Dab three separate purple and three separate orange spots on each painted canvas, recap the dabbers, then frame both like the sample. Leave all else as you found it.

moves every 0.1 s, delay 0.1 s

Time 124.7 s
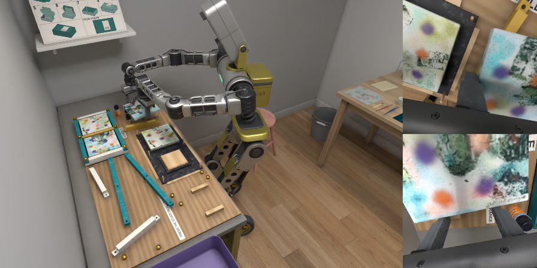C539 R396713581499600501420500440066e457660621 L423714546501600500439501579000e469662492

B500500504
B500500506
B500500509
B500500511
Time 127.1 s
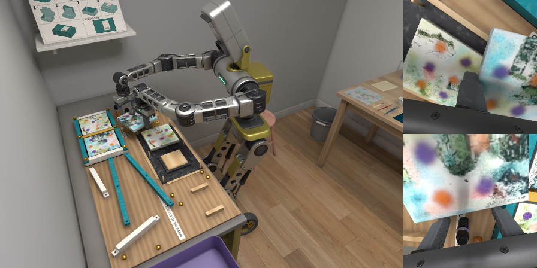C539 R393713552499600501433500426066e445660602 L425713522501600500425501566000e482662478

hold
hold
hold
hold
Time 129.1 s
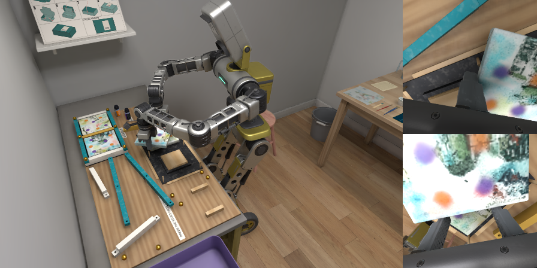C539 R444716525500600501402500521066e446669596 L434717483500600499520501598000e496662446

R535502470499521500500 L507502487501523500500
R535502469499521500500 L508502487501523500500
R534501468499522500500 L508502489501522500500
R533501467499522500500 L509503489500522499500
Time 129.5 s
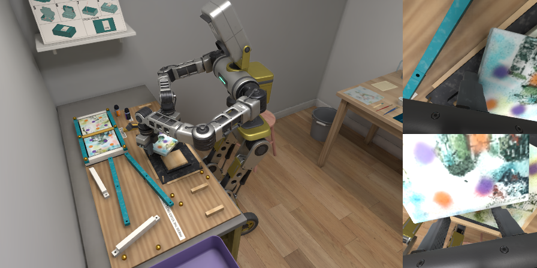C539 R459718513500600501414500551066e447672583 L437717476499600499551501586000e500662441

R532501466499521500500 L510503490500522499500
R531501465500521500500 L511503491501522499500
R530502464500522500500 L512503492501522500500
R527503465499521500500 L513504492501521500500
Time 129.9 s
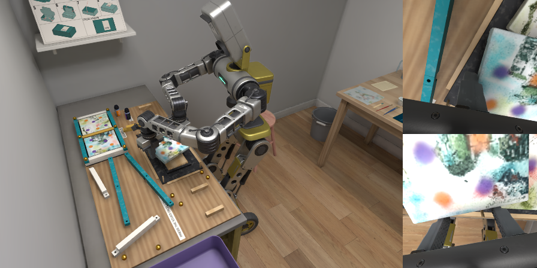C539 R474719499501600501435499576066e453674567 L441719471499600499576501565000e504662437

R521506471499517501500 L512507495500517499500
R515509478499513501500 L510510497500513499500
R507509487499507500500 L506510499501508499500
R501507494499503500500 L504508500
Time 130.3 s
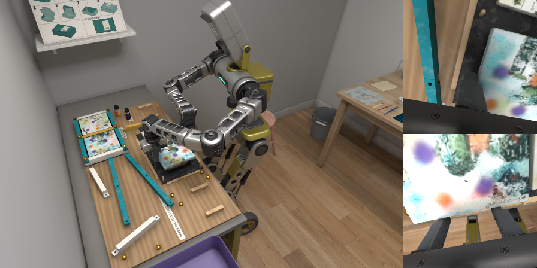C539 R482722490501600501451500587066e459676557 L444722469499600499587501549000e507663434

R498504498 L503505501500501499500
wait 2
L502500502
R497500500 L502501502
R497503500 L502503502
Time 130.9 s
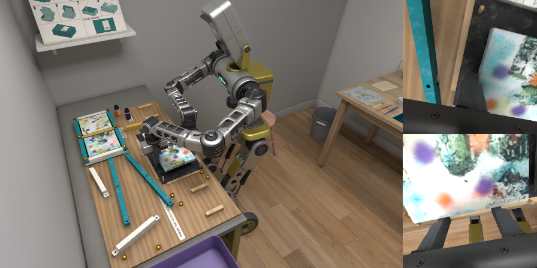C539 R482723489501600500452500587066e459677557 L444723468499600499588501548000e508664434

R497506500500500501500 L502506502
R496510501 L501510502
R496512501 L501513502
R497512500 L502513502
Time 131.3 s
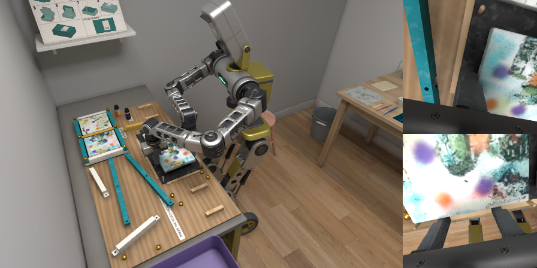C539 R482726490501600500451500587066e459678558 L444726469500600499588501548000e507666435

R497511500 L502511501
R497508499 L502509501
R497505500 L502506501
R499502501 L500503500
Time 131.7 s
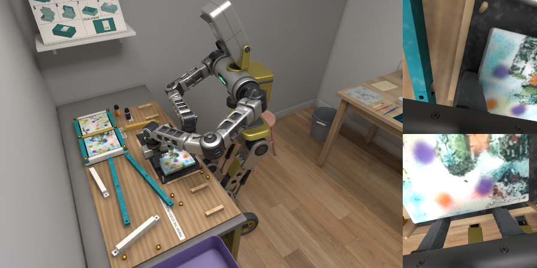C539 R482731490501600500451500587066e460680559 L444731469500600499588501548000e507667435

R502500502 L498501499
R504500502 L496501498500499500500
R504500502 L495499498
R502500502
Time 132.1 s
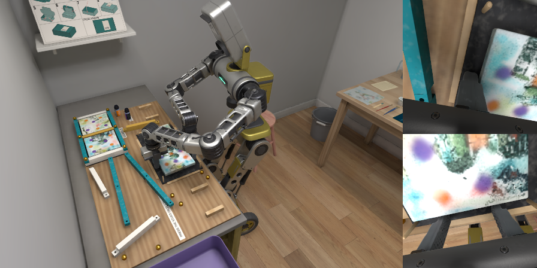C539 R483731490500600500452500587066e460680559 L443731468500600499587500549000e506667436

L499500499
hold
hold
R500492500 L500492500
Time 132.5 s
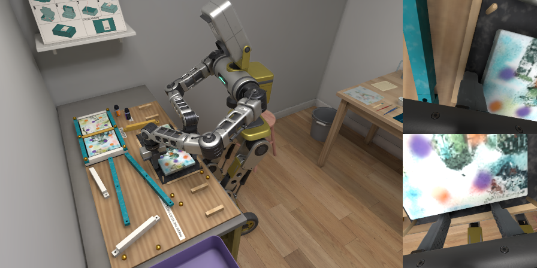C539 R483731491500600500452500587066e460680559 L442731468500600499587500549000e506667436

R500481500 L500481500
R501468500 L500467500
R501460500e493473495 L500459500
R500465500e492468496 L500465500
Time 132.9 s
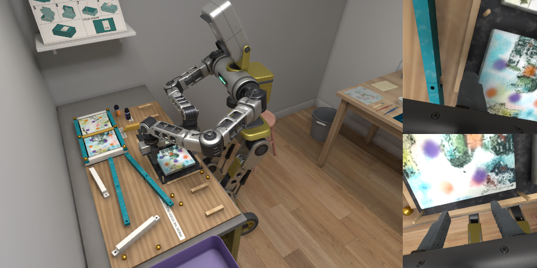C539 R483718491500600500452500587066e458673558 L442718468500600500587501549000e506662435

R500476500e494473498 L500477500
R500489500e497485499 L500489500
R500497500
hold
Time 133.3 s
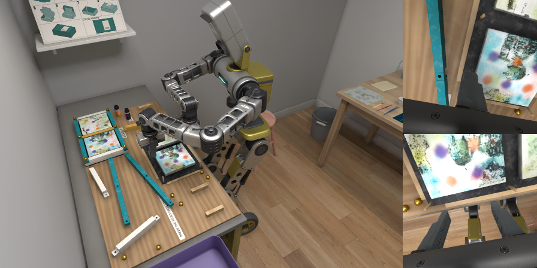C539 R483712491500600500451500587066e456666557 L442712468500600499587500549000e506659435

L500500500
hold
B500500494
B500500484
B500500473
L499500501 B500500462
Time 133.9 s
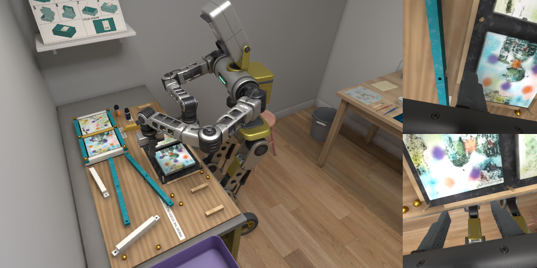C539 R481712493500600500454500589066e457666561 L440712471500600500589500546000e501659437

B500500452
R499500501 L500500501500501500500 B500500444
L500500501 B500500437
B500500431
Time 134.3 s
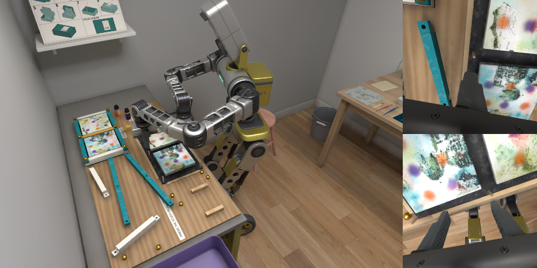C539 R475712502500600500466500594066e459666572 L431712486500600500594500534000e488659443

B500500426
B500500423
L500500501 B500500423
B500500424
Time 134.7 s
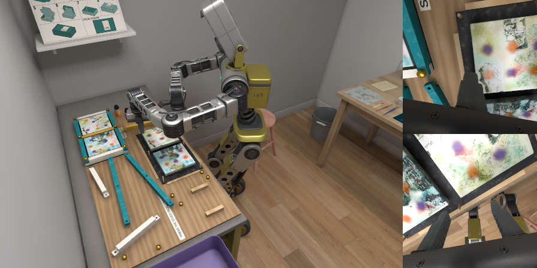C539 R466712523500600500491500600066e469666596 L419712518500600500600500508000e461659465

B500500426
B500500430
B500500435
L500500499 B500500443
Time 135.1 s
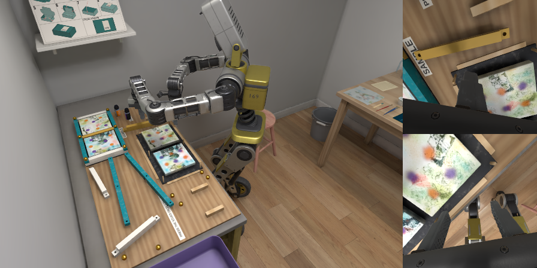C539 R462712542500600500513500599066e482666612 L416712548500600500599500486000e445659485

B500500451
B500500461
R500500499 L500500499 B500500471
B500500482
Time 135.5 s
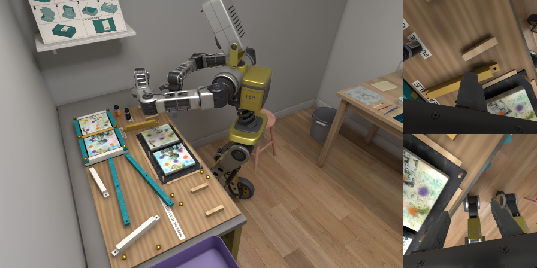C539 R462712554500600500527500596066e490666620 L417712566500600500596500472000e438659499

hold
R500500499 L499500499
hold
hold
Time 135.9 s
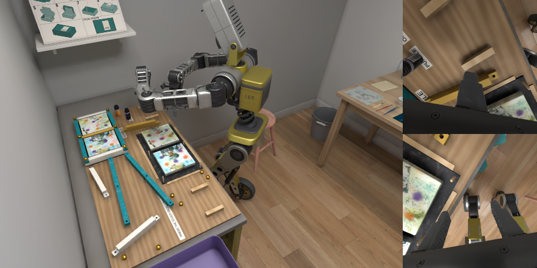C539 R462712555500600500529500596066e491666621 L417712569500600500596500470000e438659500

hold
L497500493500498500540
L493501484500496500500
L488501471500493501500
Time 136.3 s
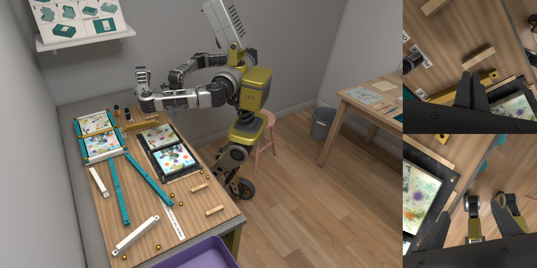C539 R462712555500600500529500596066e491666621 L416712566499600500596500472034e438659497

L483502460499490501500
L480502454499489501500
L479502452499488501500
L479502450499488501500
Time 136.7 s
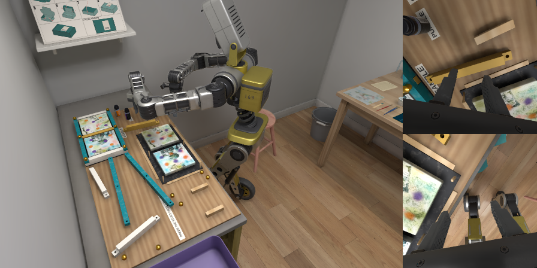C539 R462712555500600500529500596066e491666621 L409713549498600499599502487040e441659482

L479502450499488501500
L479502451499488501500
L479503451500488502500
L479503451500488502500
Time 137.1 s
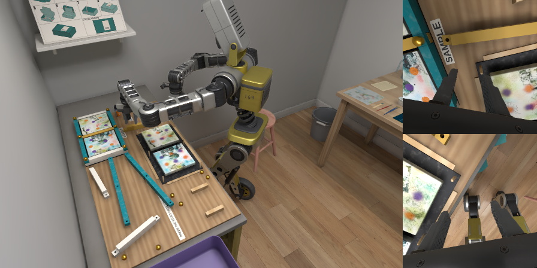C539 R462712555500600500529500596066e491666621 L400714527497600497600503506040e446659469

L479502450499488501500
L479502451499488501500
L479502451500488502500
L479502450500488502500
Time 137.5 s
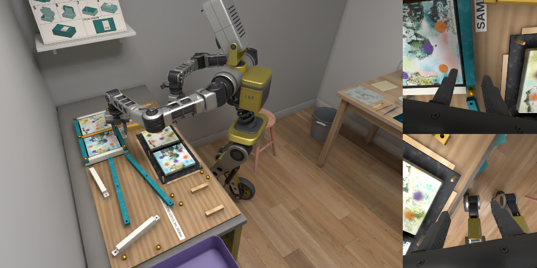C539 R462712555500600500529500596066e491666621 L391715505495600496597505524040e451658462

L479502450499487502500
L478502451499487502500
L478502451500488502500
L479502451500488502500
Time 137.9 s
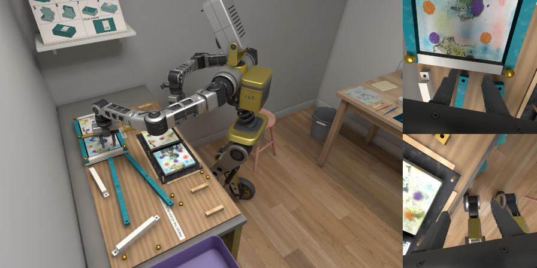C539 R462712555500600500529500596066e491666621 L381716482494600495590508542040e452658460

L480502452500488502500
L481504457499490502500
L483507463499491502500
L488508476500494501500
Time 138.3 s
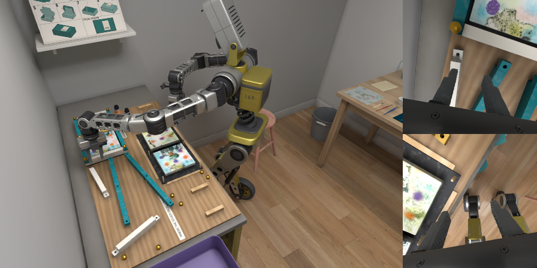C539 R462712555500600500529500596066e491666621 L373717462492600494582510557040e449659465

L494507488500497501500
L498504497
hold
hold
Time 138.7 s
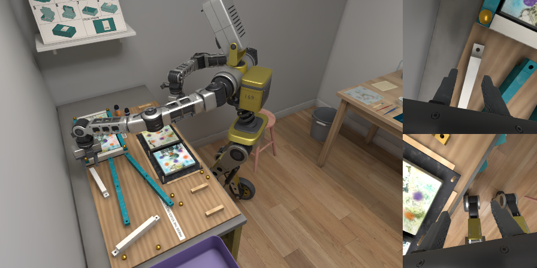C539 R462712555500600500529500596066e491666621 L371720457491599494579511561040e447660467

hold
L502501497
L505502492
L511504486
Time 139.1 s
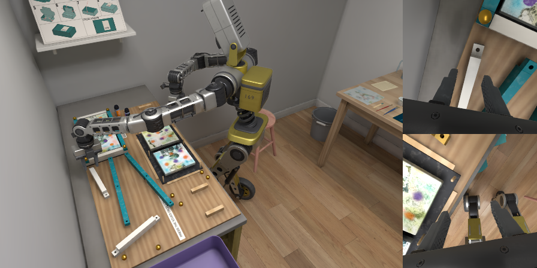C539 R462712555500600500529500596066e491666621 L372720456491599493579511560040e449660465

L515507480
L515509479500501499500
L513510483
L509512489
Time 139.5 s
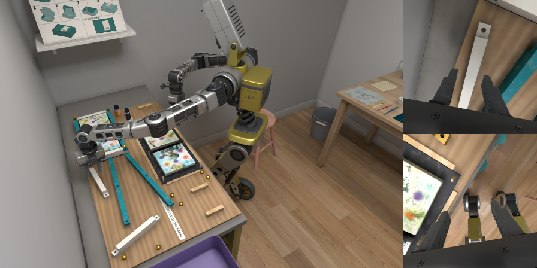C539 R462712555500600500529500596066e491666621 L378723448492599493579510560040e454661458

L505513494
L502510498
L500506499
L500503500
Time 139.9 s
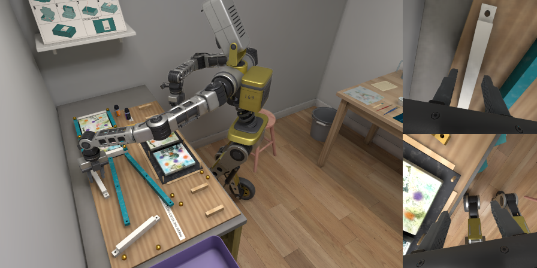C539 R462712555500600500529500596066e491666621 L380728446492599493580510560040e455662457

hold
hold
L500500500500500500460
hold
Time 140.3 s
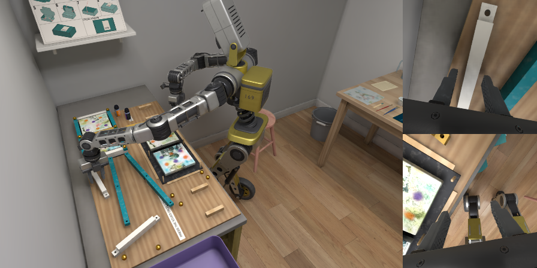C539 R462712555500600500529500596066e491666621 L380728446492599493580510560040e455662457

hold
hold
hold
hold
R503500506 L500494500
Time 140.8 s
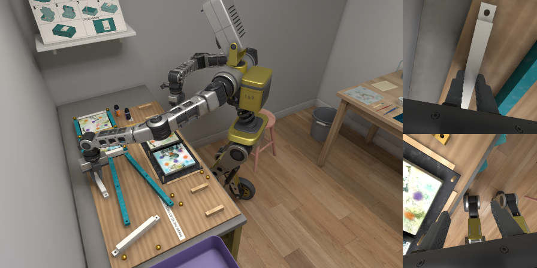C539 R462712555500600500529500596066e491666621 L380728446492599493580510560019e455662457

R507499515 L500486500
R514498527 L500473500
R519498538 L501465502500499500500
R522498545 L507467511501494500500
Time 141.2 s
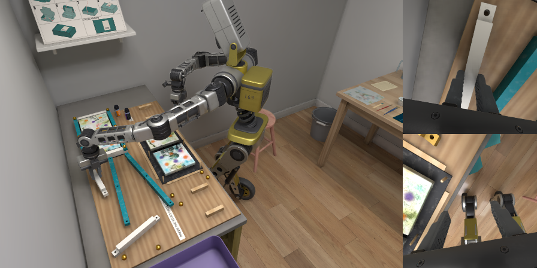C539 R467711564500600500529500596066e495666632 L380720446492599493579510560019e456659455

R523498547 L512475521501489500500
R523498547 L519487533501484500500e512491485
R523498547 L525496543502479499500
R523498547 L528500547502476499500
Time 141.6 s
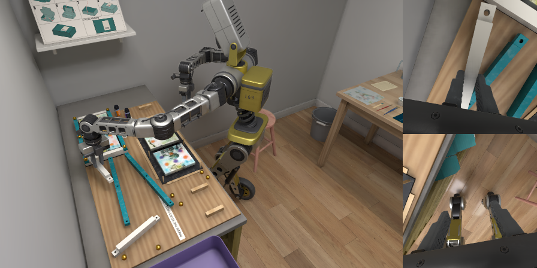C539 R476710584500600500529500596066e508666652 L386711457493600493566510574019e462655449

R523498547 L528501548502476499500
R523497547 L528501548502476499500
R524497547 L528501548501476499500
R524498547 L528501548501475499500
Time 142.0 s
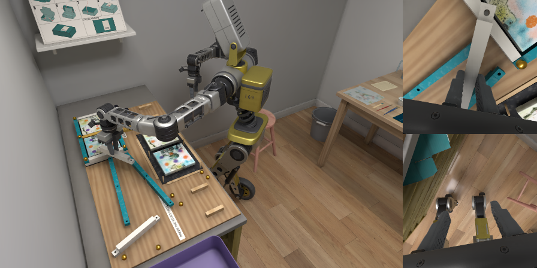C539 R485709603500600500529500596066e522666664 L397711476496600493540508591019e464655447

R523498547 L528501548501475499500
R523498547 L527500548501476499500
R523498547 L527500548500476499500
R523498547 L528500548500475499500e485500515
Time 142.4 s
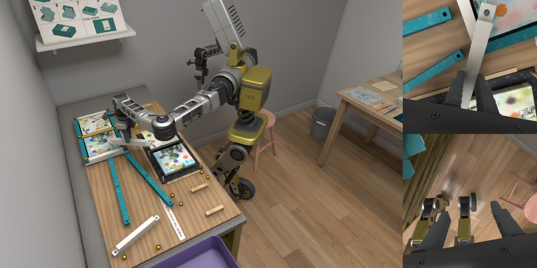C539 R497708626500600500529500596066e552662676 L410712499500600493500507600019e459657451

R523497547 L528501547500475499500e484501518
R522497546 L526500546500476499500
R520498541 L524500542500478499500
R515499530 L518500531500484499500
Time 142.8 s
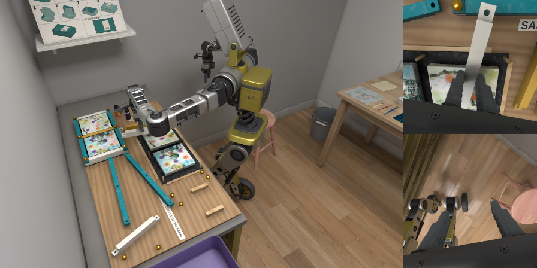C539 R506707647500600500529500596066e574658676 L422712520503600493465507593019e452658460

R509499519 L512501519500490499500
R504499509 L505501509500495500500
L501500503
hold
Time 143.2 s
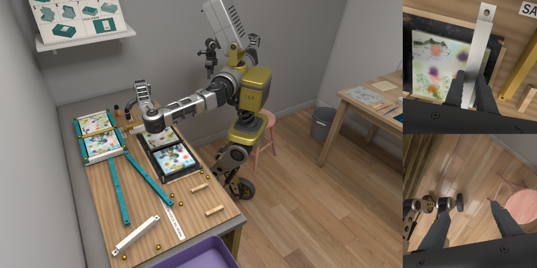C539 R510707654500600500529500596066e579657675 L426712528504600494452508588019e449659464

hold
hold
L501501504
L502502509
L503503517
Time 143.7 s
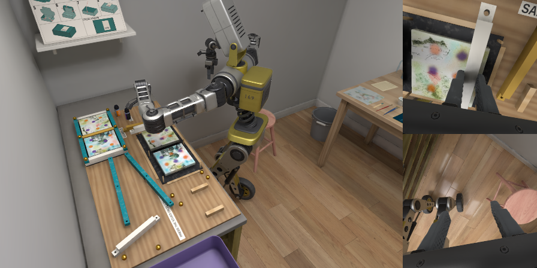C539 R510707654500600500529500596066e579657675 L427712529504600494453508588019e449659465

L504504523500499500500
L505506524
L504507521
L503508514
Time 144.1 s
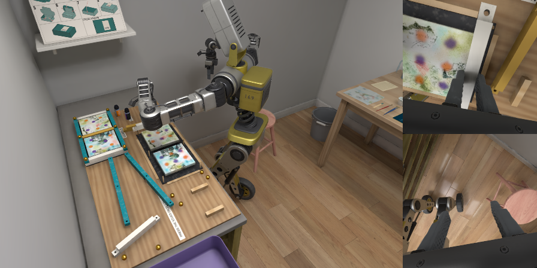C539 R510707654500600500529500596066e578657675 L428714538504600493452508587019e445661473

L501509507
L500509502
L500508500
L500506500
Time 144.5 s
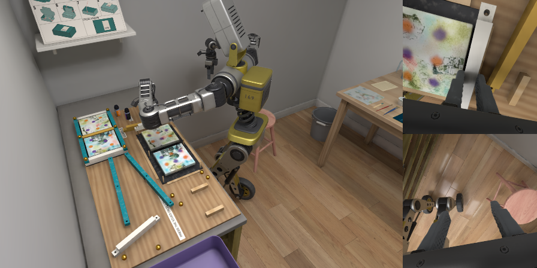C539 R510707654500600500529500596066e578657675 L429718541504600494452508587019e444663475

L500503500
L500501500
hold
hold
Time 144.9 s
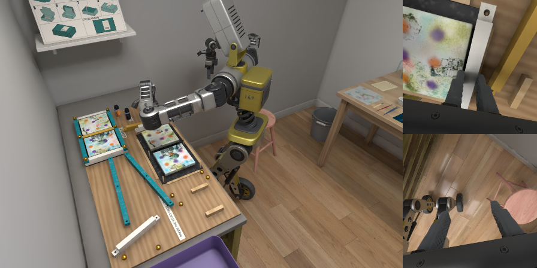C539 R510707654500600500529500596066e578657675 L429720541504600494452508587019e444663475

L500502500
L500505500
L500509501
L500511501
L500509500
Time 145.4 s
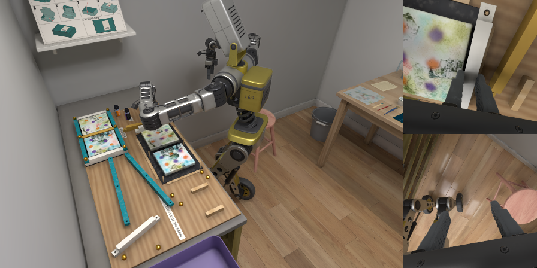C539 R510707654500600500529500596066e578657675 L429722541504600494452508587019e444664475

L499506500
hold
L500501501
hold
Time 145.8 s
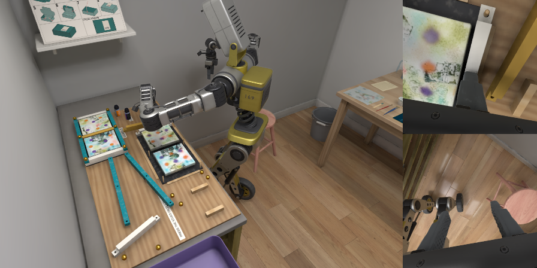C539 R510707654500600500529500596066e578657675 L428725541504600494452508587000e444665475

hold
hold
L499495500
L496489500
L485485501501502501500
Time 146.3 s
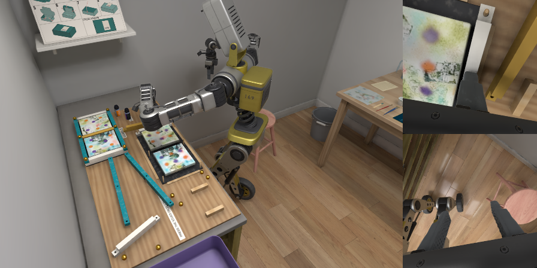C539 R510707654500600500529500596066e578657675 L428723542504600494452508587000e444665475

L473486502502503501540
L460491503502504501500
L450497504503505502500
L448500504503506502500
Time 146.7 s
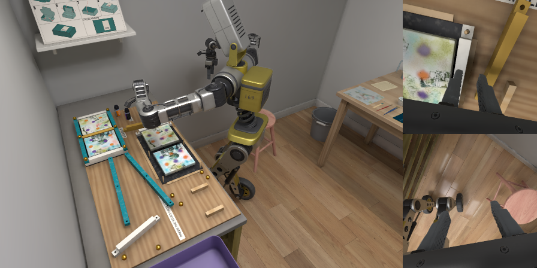C539 R510707654500600500529500596066e578657675 L414718542503600496456504590040e442663480

L453502503503505502500
L466503502502504502500
L480503501
L491501501
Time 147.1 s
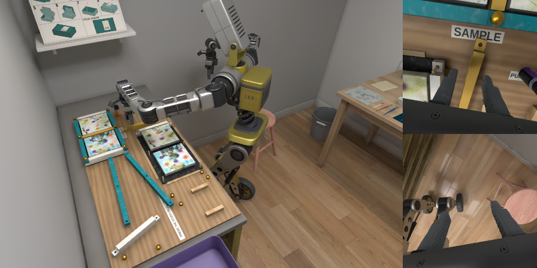C539 R510707654500600500529500596066e578657675 L398719543501600500462501593040e440663486

hold
L500500500
hold
hold
L504502502
